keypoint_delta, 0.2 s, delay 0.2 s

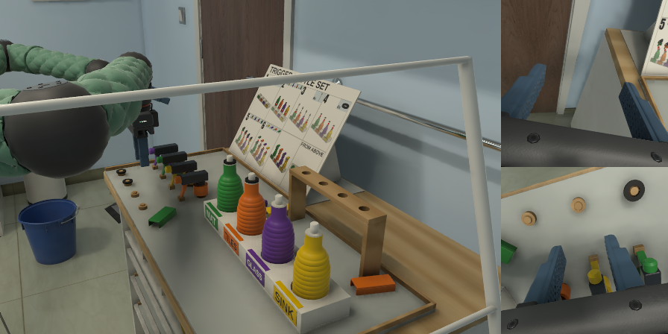R -264 395 1024, 1 100 0, -43 1 90, 42. L -280 347 1449, 89 41 22, 24 0 -97, 78. Base. Camera 498, 0 38 93, 100 0 0

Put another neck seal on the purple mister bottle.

R445539550502499500498499498 L500500500500500500500500500 B500500500
